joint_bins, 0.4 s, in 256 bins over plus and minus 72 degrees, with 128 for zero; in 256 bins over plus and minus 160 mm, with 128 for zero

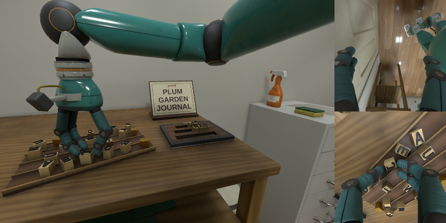R joints 83 53 -59 103 80 -94 33, 485 -146 40, 1 0 -100, 84 55 1, 25, tips 0 -22 146, 12 21 147, -12 21 146. L joints -42 95 105 140 -47 109 -64, 194 339 275, 1 0 -100, -50 -87 -1, 126, tips 0 75 145, 12 -74 147, -12 -74 147. Torso joints 435. Base. Head -46 16. Camera 169 -67 200, 67 -69 -27, -72 -70 0

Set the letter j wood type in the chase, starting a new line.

127 128 128 128 127 129 128 51 128 128 128 128 128 128 128 128 128 128 128 128 128 128 128 128 255 128 128 128 128 128 128 128 128 128 128 128 128 128 128 128
